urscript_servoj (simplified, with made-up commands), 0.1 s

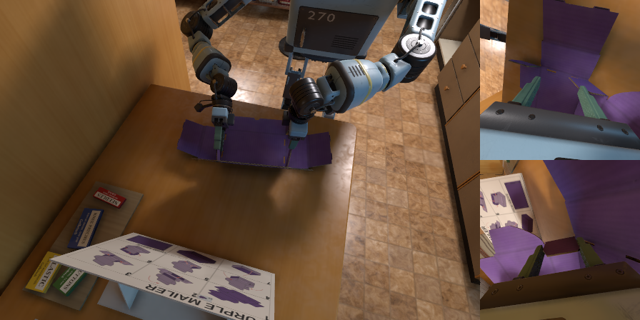R joints 48 53 -45 107 10 -41 -37, 589 -298 818, 84 13 -53, -52 -8 -85, 64. L joints 105 -6 -89 53 93 -91 -24, 517 -67 869, -23 -3 -97, 97 13 -23, 74. Torso joints 424. Base. Camera 1112 -96 1544, -55 -13 -82, -25 97 1
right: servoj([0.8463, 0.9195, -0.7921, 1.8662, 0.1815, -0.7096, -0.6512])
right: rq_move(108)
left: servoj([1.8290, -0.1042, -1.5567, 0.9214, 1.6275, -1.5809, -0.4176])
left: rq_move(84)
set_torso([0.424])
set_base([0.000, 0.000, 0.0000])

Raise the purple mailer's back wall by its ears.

right: servoj([0.8501, 0.9168, -0.7975, 1.8591, 0.1855, -0.7086, -0.6564])
right: rq_move(130)
left: servoj([1.8109, -0.1157, -1.5622, 0.8927, 1.6155, -1.5683, -0.4354])
set_base([0.000, 0.000, 0.0001])
